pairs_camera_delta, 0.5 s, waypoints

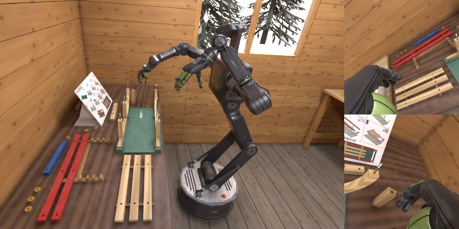R -237 -264 1708, -6 87 49, -85 -30 44, 36, tips 15 21 125, 24 73 125, 6 72 125, -10 40 66, -21 39 60. L 78 -129 954, -8 87 48, 96 -6 28, 96, tips 15 12 123, 21 -106 124, 4 -106 125, -13 -107 122, -28 -104 102. Base. Camera 831, 7 -87 -48

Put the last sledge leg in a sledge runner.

R: position x=-96 y=+24 z=+66 rotation rx=+0.4 ry=-6.0 rz=-2.6 grip=-1 thumb thumb_x=+0 thumb_y=+0 thumb_z=+0 index index_x=+0 index_y=-1 index_z=+1 middle middle_x=+0 middle_y=+0 middle_z=+0 ring ring_x=+0 ring_y=+0 ring_z=+0 little little_x=+0 little_y=+0 little_z=+0 | L: position x=+0 y=+0 z=+0
